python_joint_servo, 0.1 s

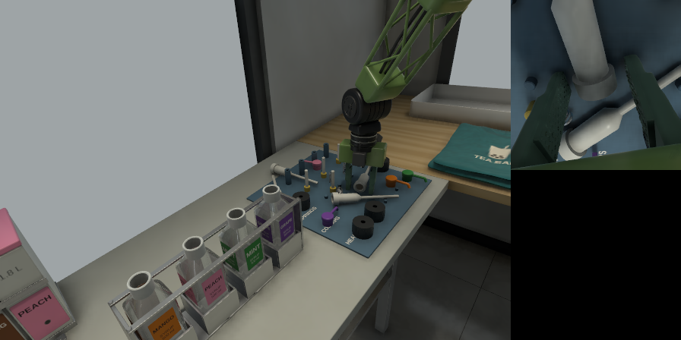R joints 4 46 100 5 37 47, 876 -47 5, -4 6 -100, -83 -56 -1, 50. Torso joints 543. Base. Camera 354 475 500, 81 -34 -49, -45 -89 -13
arm.servo_j([0.075, 0.796, 1.737, 0.095, 0.650, 0.822])
arm.gripper.move(0.050)
torso.move(0.543)
base.move(0.000, 0.000, 0.000)

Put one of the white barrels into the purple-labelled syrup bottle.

arm.servo_j([0.075, 0.796, 1.737, 0.096, 0.650, 0.830])
arm.gripper.move(0.027)
